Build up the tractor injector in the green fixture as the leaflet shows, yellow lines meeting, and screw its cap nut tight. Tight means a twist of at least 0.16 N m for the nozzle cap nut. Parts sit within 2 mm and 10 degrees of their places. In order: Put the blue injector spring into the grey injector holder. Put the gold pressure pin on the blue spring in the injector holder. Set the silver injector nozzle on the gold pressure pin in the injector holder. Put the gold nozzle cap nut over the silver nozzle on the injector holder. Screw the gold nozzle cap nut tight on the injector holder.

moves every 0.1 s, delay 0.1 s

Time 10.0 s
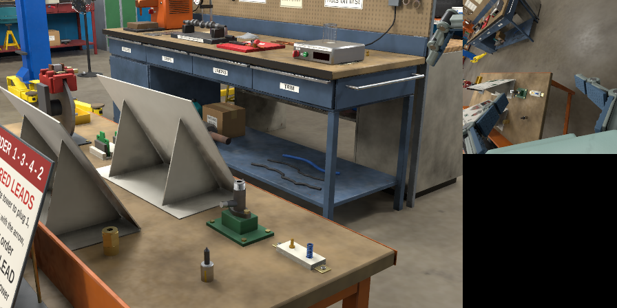C518 R581537431501564577582544462138e655465341

hold
B501501500
B504504500
B509509500
B514513500
B518517500
B521521500
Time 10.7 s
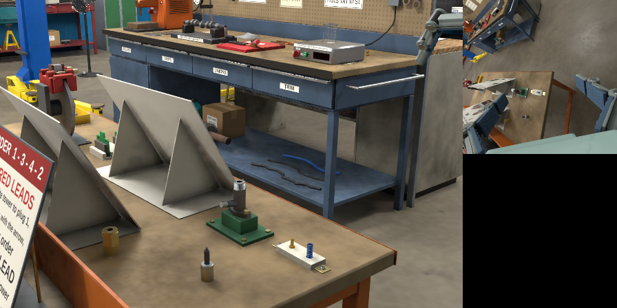C518 R575537432501564577582544462138e648465343

B525525500
B528528499
B531530499
B533533500
B535534500
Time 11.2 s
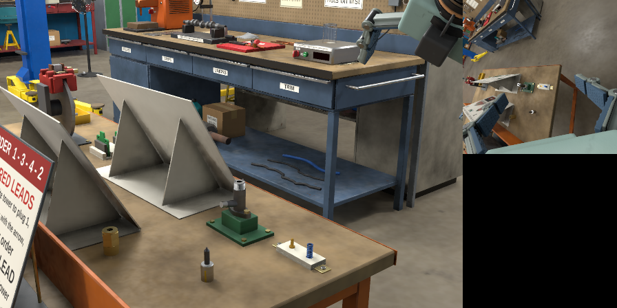C518 R557537435501564577582544462138e631465345

B536536500
B538537500
B538537500
B538537499
B537537499
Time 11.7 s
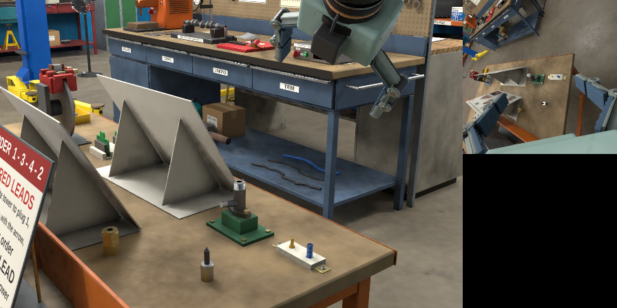C518 R528537440501564577582544462138e603465350

B536536500
B535534500
B533531500
B530529500
B527527500
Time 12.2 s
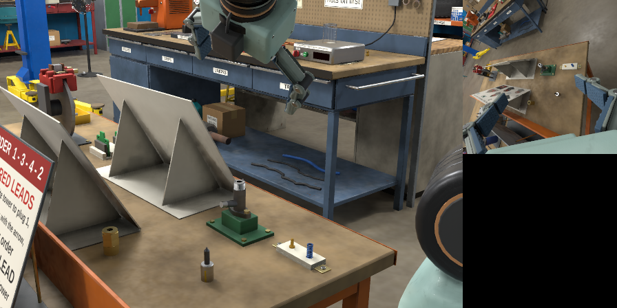C518 R501537445501564577582544462138e576465355

B524524499
B520520499
B516516500
B512512500
B508507500
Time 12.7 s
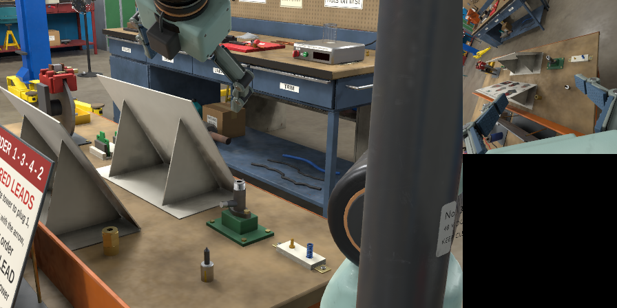C518 R484537448501564577581544462138e559465358

B504503500
hold
hold
hold
hold
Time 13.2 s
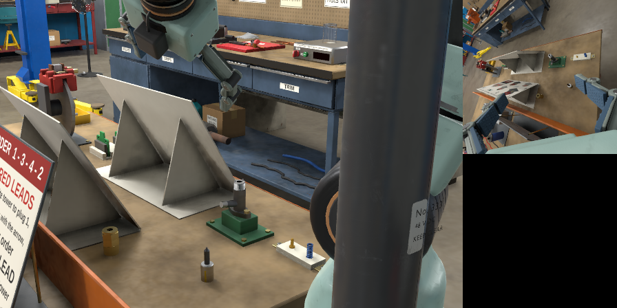C518 R482537449501564577581544462138e556465359

R505502507498502500500
R512504516495504501500
R519508526491507502500
R525511534488510503500
R528514539486512505500
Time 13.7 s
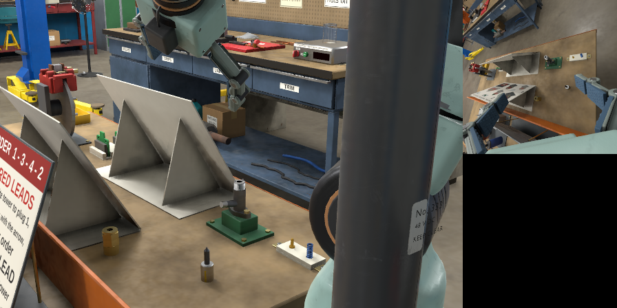C518 R488540457506572569577541451138e551463362

R530515540484514506500
R532516540482516508500
R530517540482517510500
R529517539483518512500
R529516539484518514500
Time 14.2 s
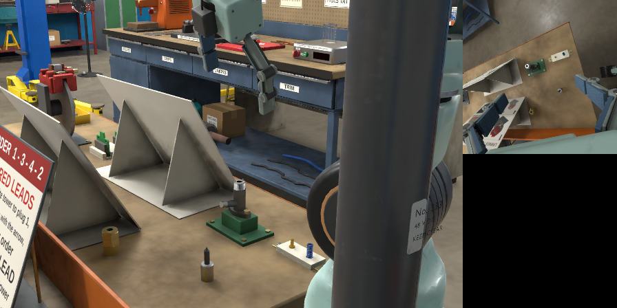C518 R504549480510592539553528420138e530461379

R527516539486517515500
R527516539488517517500
R526517540489517518500
R528517540490517519500
R528518541492517519500
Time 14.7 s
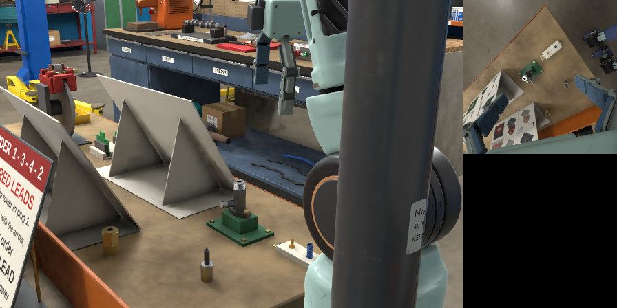C518 R519558502489599512516513402138e517473412

R527517541494516519500
R527517540495515518500
R525516537497513516500
R521513531499511512500
R516509525500508509500
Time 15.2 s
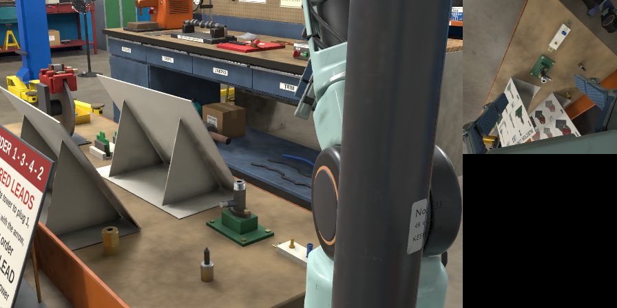C518 R533566522463593506488502401138e529489436

R511506518500505506500
R507505512500503504500
R503502506501502502500
hold
hold
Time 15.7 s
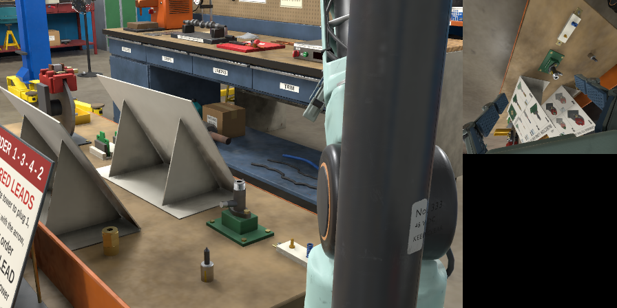C518 R539570531454588509479499402138e538498443

hold
hold
R499504492500504500460
R498510483500508499460
R497516472500514498460e478470475
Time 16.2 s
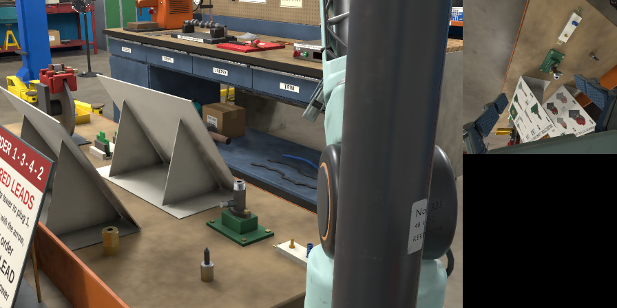C518 R538571530454588511477500403138e537496442

R496523466499520498460e475467468
R496527462499524498460e477468465
R497528462498526498460
R497529464497527498460
R497530466497527498460
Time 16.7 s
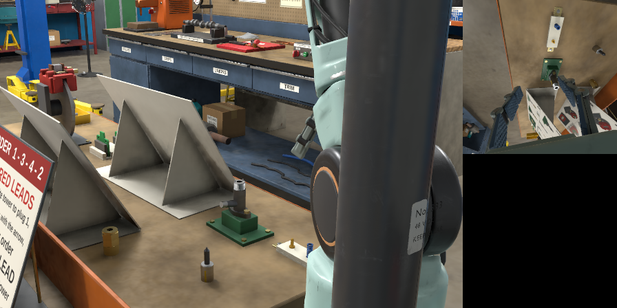C518 R537583512464589526442500419075e526480425

R497531467497528498468
R497532468497527498500
R497534469497526498500
R498535472497524499500
R498533477498519499500e490504504
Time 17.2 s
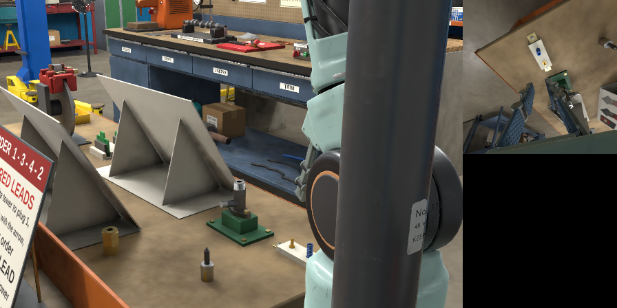C518 R535600494483591537409500459028e520473414

R498528484498514499500
R498522490498509499500
R499514495499506500500
R500507498
hold
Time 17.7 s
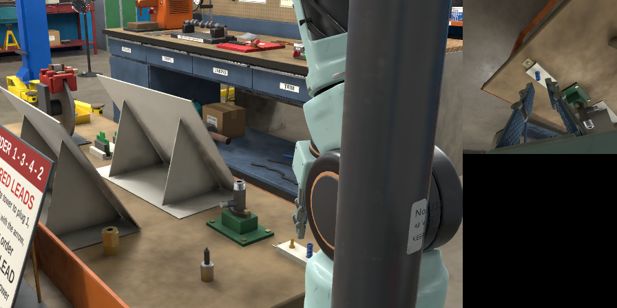C518 R535614486494593537401500483028e517476417

R500500500
R500500500
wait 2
R500505502
R501510504
R501512506
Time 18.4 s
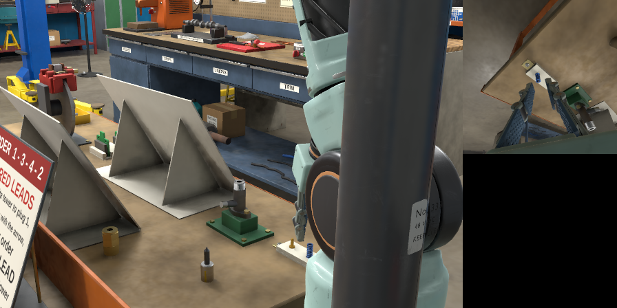C518 R535616487493593537401500483028e517478420

R500512506500501500500
R500510504
R500507503
hold
R499501500
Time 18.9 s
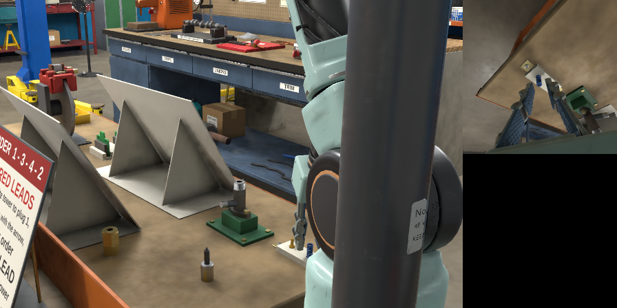C518 R535621489494593537401500484028e516481424

hold
R500500500
hold
R500500500500500500472
hold
hold
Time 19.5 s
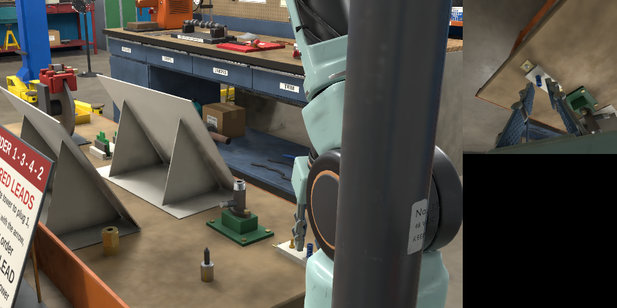C518 R535621489494593537401500484027e516481424

R500500500
hold
hold
hold
hold
R500492500
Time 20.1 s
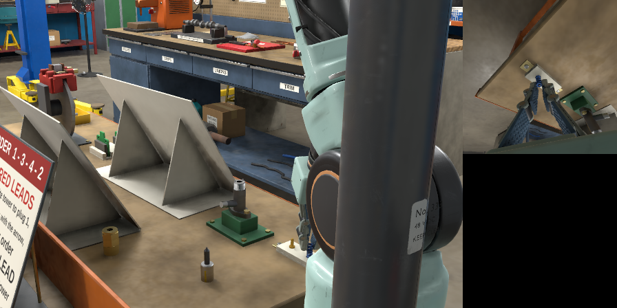C518 R535621489494593537401500484011e516481424

R500483500
R499478500
R497476503
R490471511500499500500
R483468520
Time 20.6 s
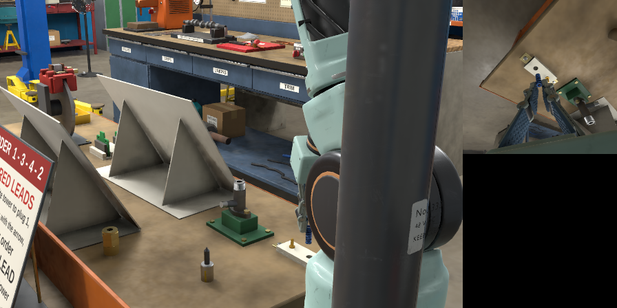C518 R533609491493593537401499483011e515475415

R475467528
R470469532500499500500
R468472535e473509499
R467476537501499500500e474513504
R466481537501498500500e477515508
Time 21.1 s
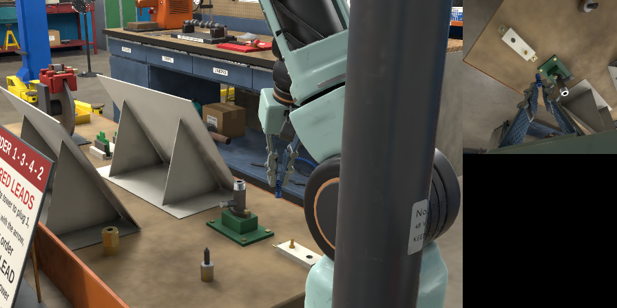C518 R519594506493593537402500482011e504477412

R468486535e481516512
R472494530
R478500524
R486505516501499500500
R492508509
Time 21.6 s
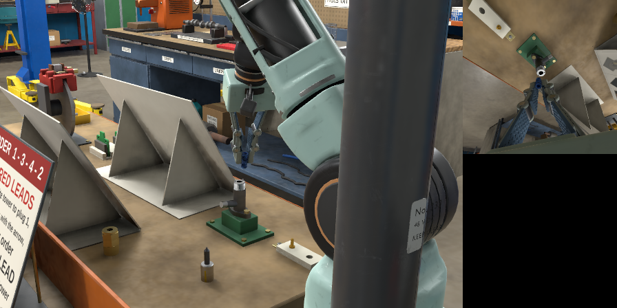C518 R503589522493593537402500480011e493486418

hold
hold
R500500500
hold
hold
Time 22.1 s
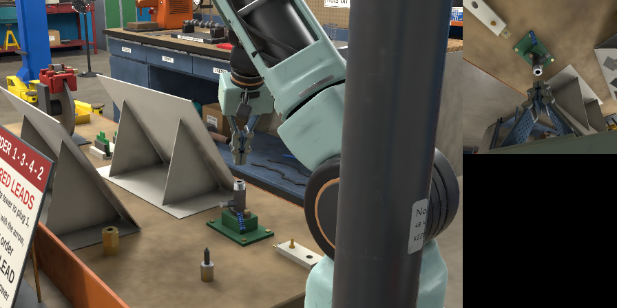C518 R502591524492593537402500480000e492488420

hold
hold
R500492498499501500536
R501486495498502500500
R501490488495503499500
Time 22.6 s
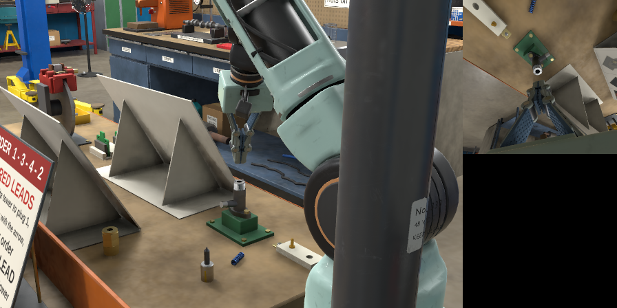C518 R502589523493593536402500481002e492488420

R501501482491506499500
R501512478486510498500
R500520475482513498500
R500525475479514499500
R501526476478515501500
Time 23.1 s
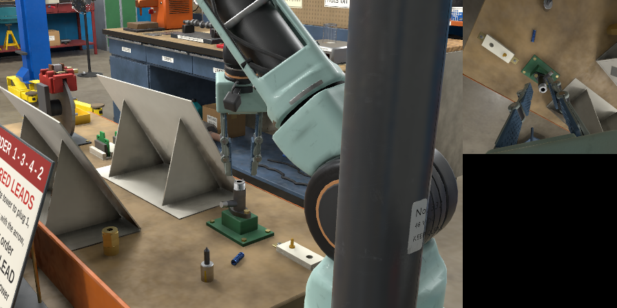C518 R502595510500600509400500501036e487494423

R501526478478516502500
R500527479478516504500e506534532
R499527480479515505500
R499527481481514506500
R500525485484512506500
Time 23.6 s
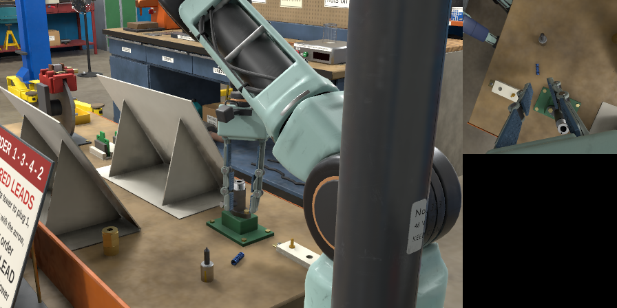C518 R502608500493596474404501527036e489508436

R500523488487509505500
R499519493491506504500
R500513496495504503500
R500507498
R500502500
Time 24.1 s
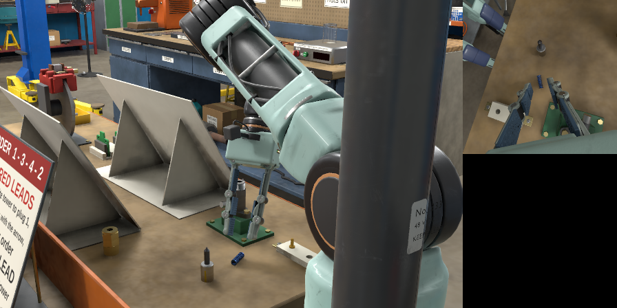C518 R503618495482589458408500539036e496520447

hold
hold
hold
R500508497500502500500
R500517495500504500500
R499520495500503500500
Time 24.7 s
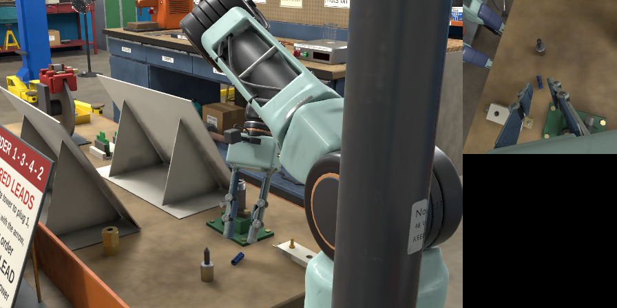C518 R503622494481589459409500542036e496521447

R499518497500502500500
R500514498
R501510500
R500505500
hold
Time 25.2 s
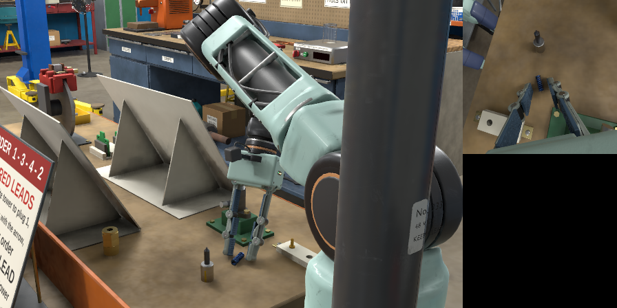C518 R502628493480589459410500544036e496523448

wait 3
R500502500
R500500500500500500490
R500500500500500500490
R500500500500500500490
R499500500500500500471
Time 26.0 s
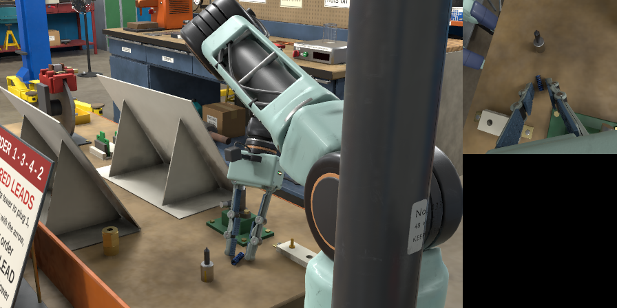C518 R502628493480589459410500544026e496523448

hold
hold
hold
hold
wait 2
R501492500e497497497
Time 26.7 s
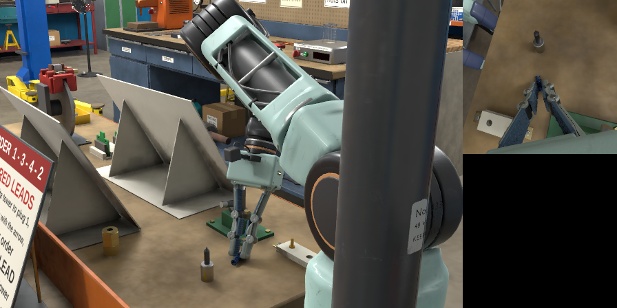C518 R502628493480589459410500544011e496523448

R501484500501500499500
R500480501503499499500
R500480501505498498500
R500479505510496494500
R500478508516494491500
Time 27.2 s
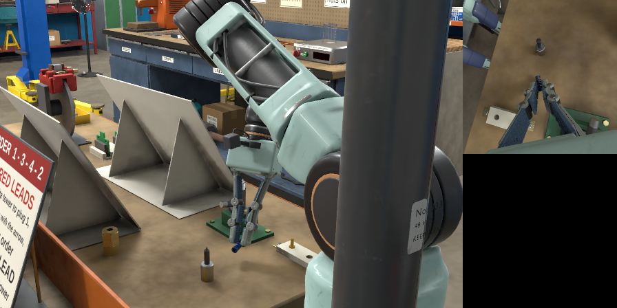C518 R502620493482591463409499543011e494517444

R500478510521493490500
R501479511524492490500e474467456
R501480512525492491500e477470454
R500481512525492491500
R500482513525492492500
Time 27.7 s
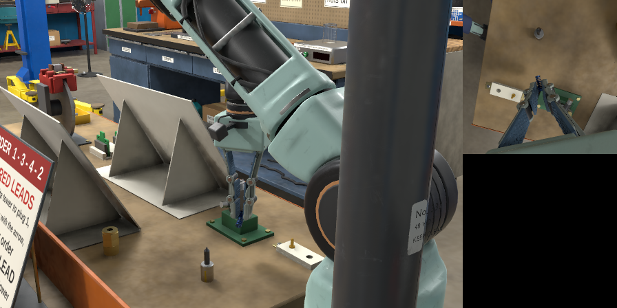C518 R503607500501600506404499529011e480496418

R500483514526492493500
R500484514526492494500
R500484513525492494500
R500488510519494496500
R500492507513496498500
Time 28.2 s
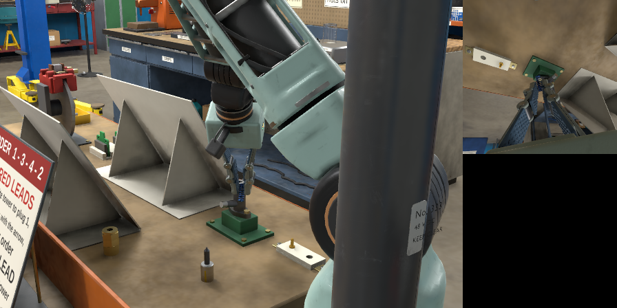C518 R502599506507588548401500515011e483485404

R501495506509497499500
R501495505509498499500
R500494505509498499500
R501491507511496499500
R500487512516494499500
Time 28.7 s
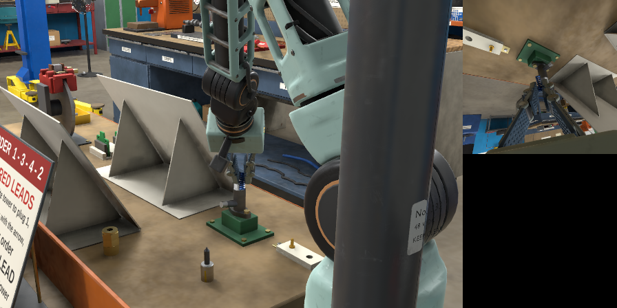C518 R503595510506574567400501509011e507474409

R497484517520493499500
R495488517519493500500
R496494514516495501500
R499500510511496501500
R499503506507497500500
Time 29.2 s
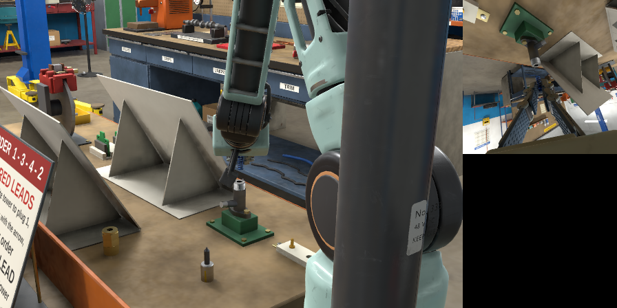C518 R502589517499551586400500499011e515476417

R500503503
hold
hold
R500500500
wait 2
R500505499
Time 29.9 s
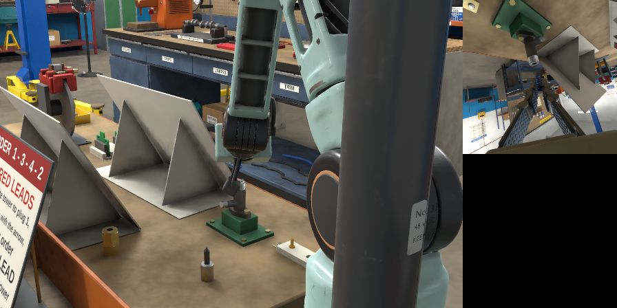C518 R502590519497546589400500497011e515479421

R500510499
R500513500
R500512500
R500510500
R500506500
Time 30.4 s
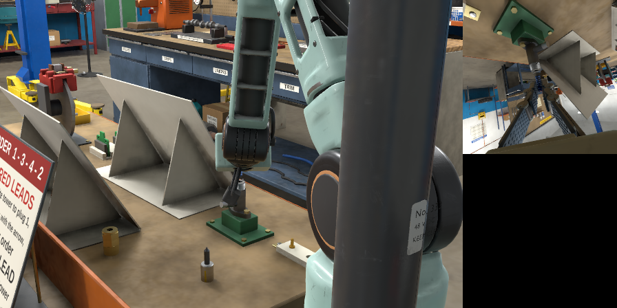C518 R502595519497546589400500497011e513482424

R500505500
R500505500
R500504500
R500503500
hold
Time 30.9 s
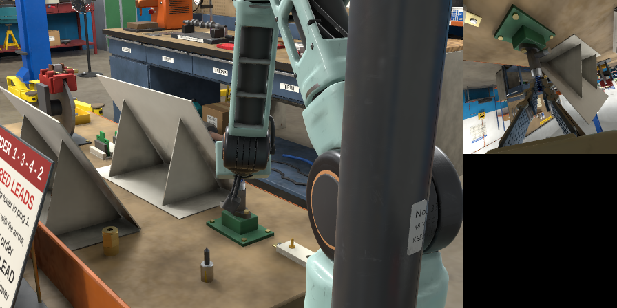C518 R502598519497546589400500497011e513484427

hold
hold
R500503500
R500506500
hold
hold
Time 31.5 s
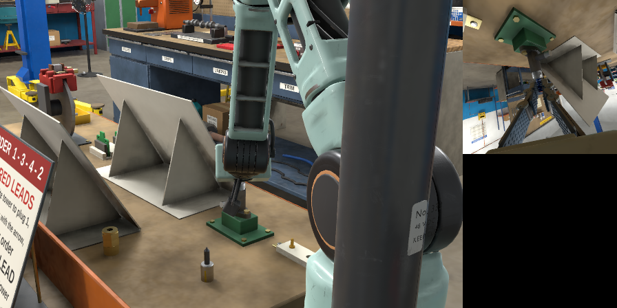C518 R502600519497546589400500497011e512485428

R500500500
hold
R500500500500500500516
hold
hold
hold
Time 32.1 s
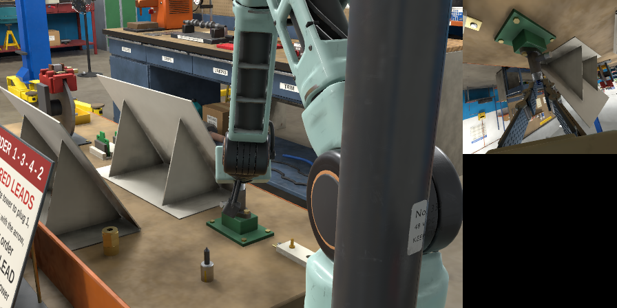C518 R502600519497546589400500497021e512485428

hold
hold
R500494496500500500495
R502488491498500500500
R508490485494500500500
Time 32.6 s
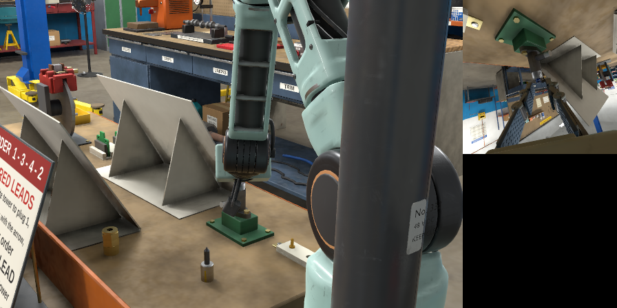C518 R502599517497546589400500497026e512484427

R514497481490500500500
R518505479486500500500
R521510479484500499500
R521513481482500499500
R521515483481500500500
